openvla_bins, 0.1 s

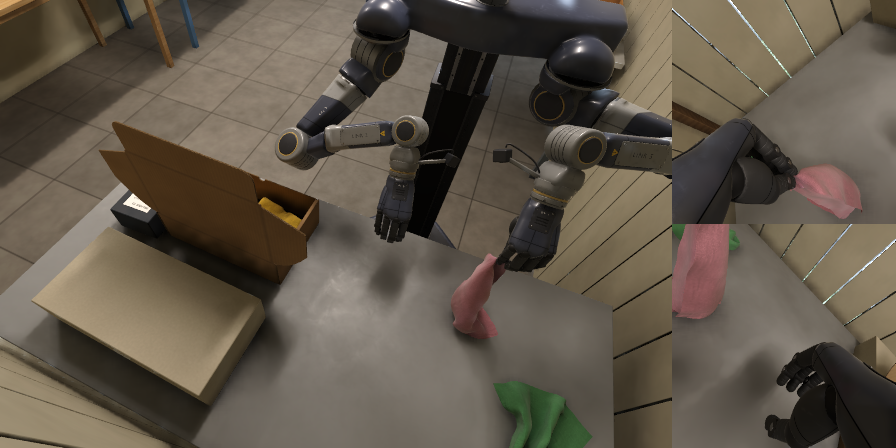R 149 11 911, -3 59 81, -19 79 -58, 36, tips 15 21 124, 21 72 125, 4 73 125, -13 73 121, -28 75 110. L 332 69 730, -3 58 81, 41 -73 55, 0, tips 13 -41 125, 21 -50 126, 5 -48 126, -13 -47 122, -28 -49 109. Base. Camera 1642, 4 -59 -81

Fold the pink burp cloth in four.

128 128 128 128 128 128 96 128 128 128 128 128 128 128 128 128 128 128 128 128 128 128 128 128 128 128 128 128 0 128 128 128 128 128 128 128 128 128 128 128 128 128 128 128 128 127 125
